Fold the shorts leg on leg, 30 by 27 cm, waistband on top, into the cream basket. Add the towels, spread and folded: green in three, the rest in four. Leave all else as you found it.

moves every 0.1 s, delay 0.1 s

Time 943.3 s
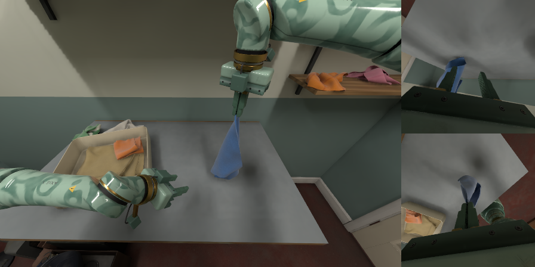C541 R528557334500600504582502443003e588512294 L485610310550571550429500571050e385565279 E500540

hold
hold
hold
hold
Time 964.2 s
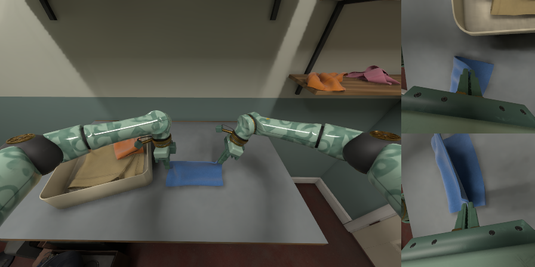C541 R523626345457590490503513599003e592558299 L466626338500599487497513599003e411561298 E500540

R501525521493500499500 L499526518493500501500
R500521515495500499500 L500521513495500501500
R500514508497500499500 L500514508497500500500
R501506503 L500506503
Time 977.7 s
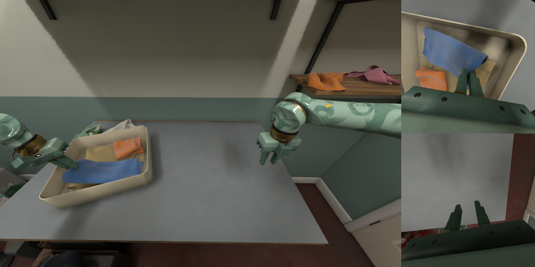C541 R562604326500600500600500508031e618536282 L375616328527596508408528472007e367550253 E500540

L464501489497500508500
L464498489497500509500
L465497490498500510500
L472497492498500508500
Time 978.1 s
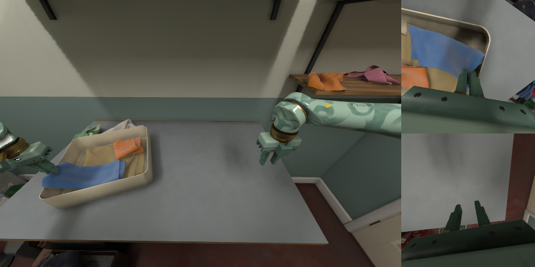C541 R562604326500600500600500508031e618536282 L360616324515599505406516471007e366549251 E500540

L482497494498500506500
L491498497
hold
hold
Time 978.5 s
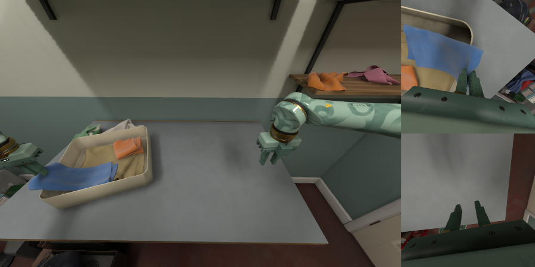C541 R562604326500600500600500508031e618536282 L353615322508600503405509471007e366549250 E500540

hold
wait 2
L495498498
L489497496500500501500
L483497494500500502500
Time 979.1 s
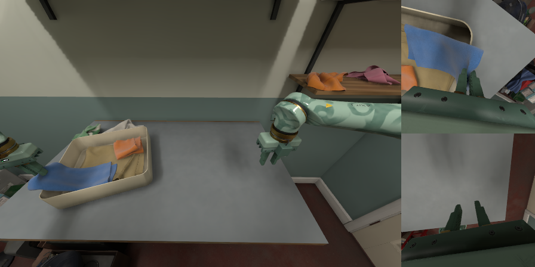C541 R562604326500600500600500508031e618536282 L352615322508600503405509471007e366549250 E500540

L479497493499500502500
L482497494499500502500e501496500
L489498496
L495498498
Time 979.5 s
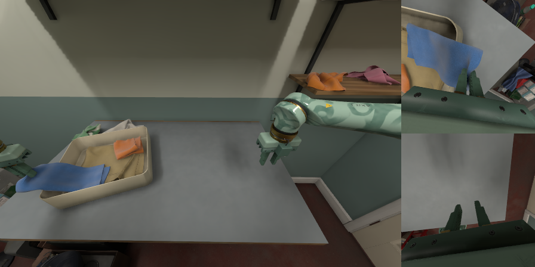C541 R562604327500600500600500508031e618536282 L344614319506600502405506471007e366549251 E500540

hold
hold
hold
hold
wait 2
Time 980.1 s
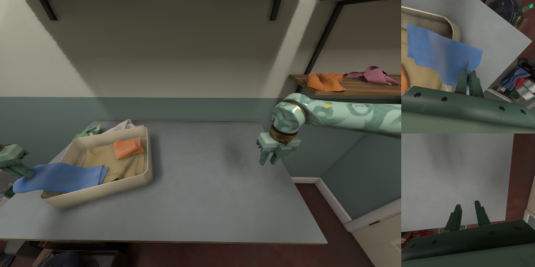C541 R562604327500600500600500508031e617536283 L343614319505600502405506471007e366549251 E500540

L505495501500500502500
L511490503499500504500
L518488505498499506500
L523489506498499507500
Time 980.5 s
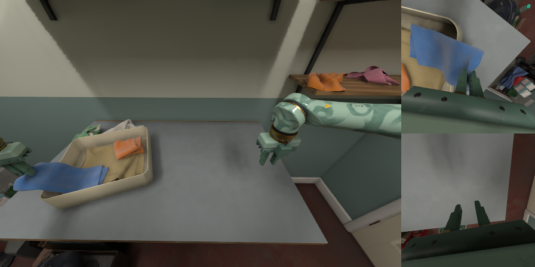C541 R562604327500600500600500508031e618536283 L346611320501600501404501470007e366548250 E500540

L525493507498500507500
L525498507498500506500
L526503507497500506500
L527505508497500506500
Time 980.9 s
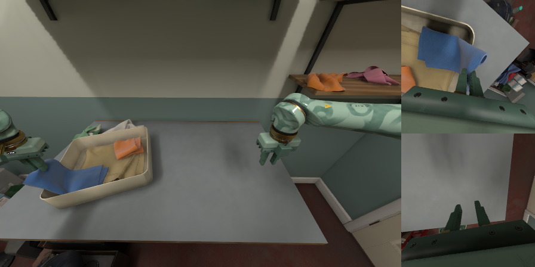C541 R562604327500600500600500508031e617536283 L355609323492600498405492470007e366547251 E500540

L526507507498500506500
L525509507498500506500
L523513506497500507500
L522516506497500507500
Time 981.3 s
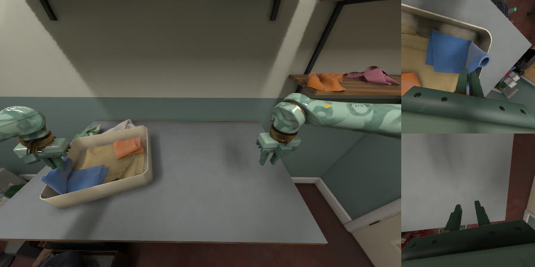C541 R562604327500600500600500508031e617536283 L368613327481598494407480470007e368548257 E500540

L521518506498500506500e509502519
L520519505498500506500
L518520505499500506500
L517521505499501505500
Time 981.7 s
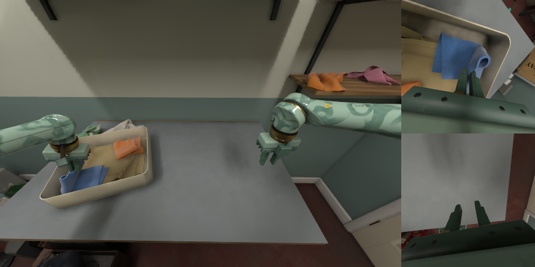C541 R562604327500600500600500508031e617536283 L377621329471595491409470471007e372550265 E500540

L513516504499501503500
L508511502
L503505500500500501500
hold
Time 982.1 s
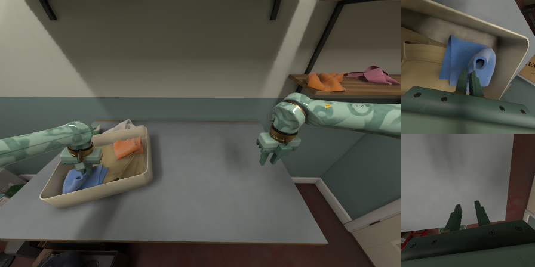C541 R562604327500600500600500508031e617536282 L382628331467594490410466472007e376553271 E500540

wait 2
L501500500
L505500501
L509500501
L511501502
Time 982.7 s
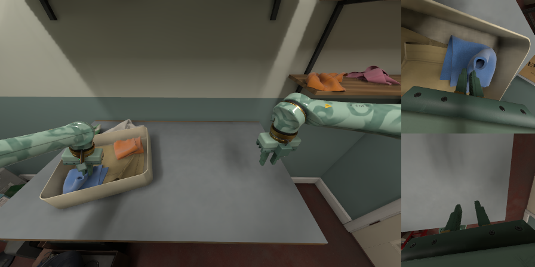C541 R562604327500600500600500508031e618536283 L383628331467594490410465472007e377553272 E500540

L510501502500500499500
L507500501
hold
hold
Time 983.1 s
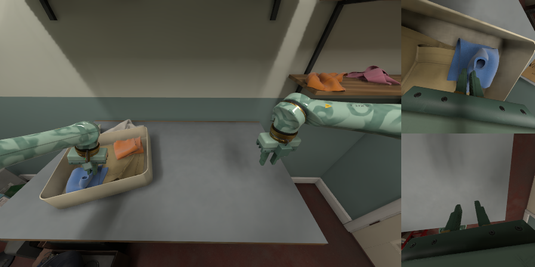C541 R562604327500600500600500508031e617536282 L386628332468594490410466472007e378553273 E500540

hold
hold
L500500500500500500523
hold
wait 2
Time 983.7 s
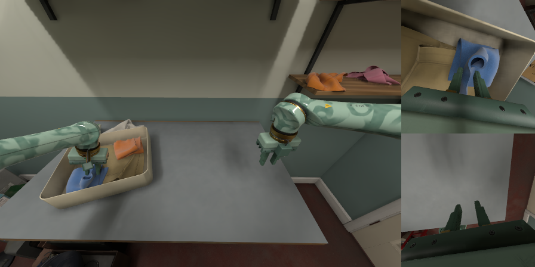C541 R562604327500600500600500508031e617536283 L387628332468594490410466472030e378553273 E500540

hold
hold
hold
L504500500501500498500
L509501502502500494500
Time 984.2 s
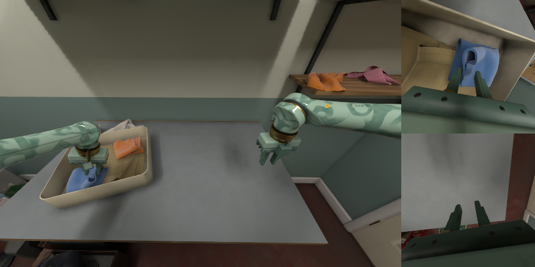C541 R562604327500600500600500508031e617536283 L387628332468594490410467472030e378553273 E500540

L518502505503500490500
L527501508504500486500
L528497509504500485500
L524492507504500486500
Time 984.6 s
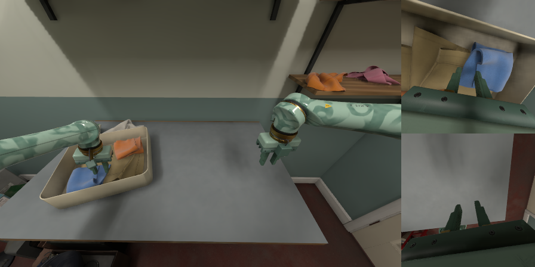C541 R562604327500600500600500508031e617536283 L394629334481598494406480471030e378554273 E500540

L514481503504500489500
L504468499504500492500
L494464496503500495500
L488467494503500498500
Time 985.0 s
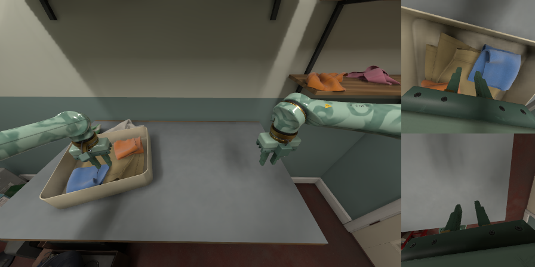C541 R562604327500600500600500508031e617536282 L401621336498600500405498470030e375552269 E500540

L481470492503500501500
L475473490503500501500
L477479490502500501500
L482486492502500501500
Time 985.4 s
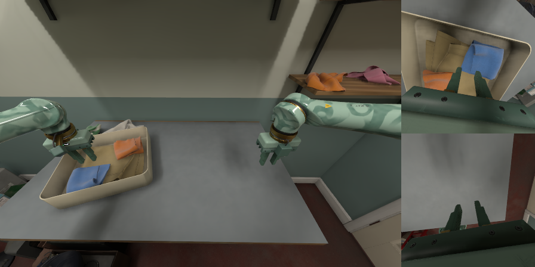C541 R562604327500600500600500508031e617536283 L391607332499600505405500470030e370547261 E500540

L489494496
L496498499
hold
hold
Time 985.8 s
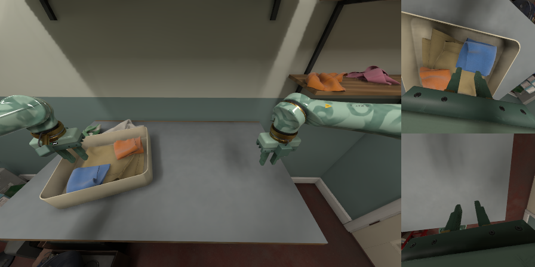C541 R562604327500600500600500508031e617536282 L388604331498600507404500470030e368546257 E500540

hold
B501502499
B504505497
B508510494
B512515490
